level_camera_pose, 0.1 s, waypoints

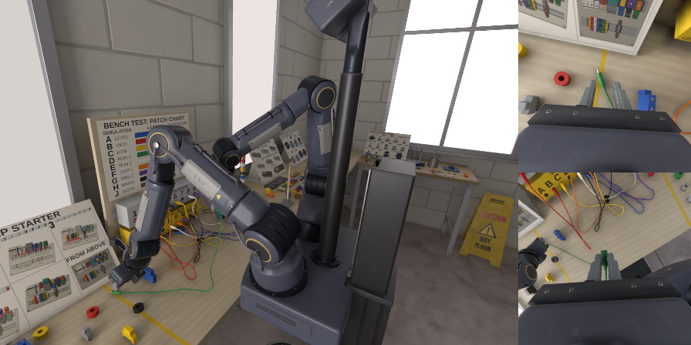R -128 386 772, -20 93 32, 85 0 52, 11. L -428 627 675, -52 82 24, 41 0 91, 32. Base. Camera 679, 1 32 95, 100 -4 0
R468597443480593532585500552011 L393657419448582524541500591032 B500500500

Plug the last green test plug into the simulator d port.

R468597443480593532585500552000 L393659418441576527541500591032
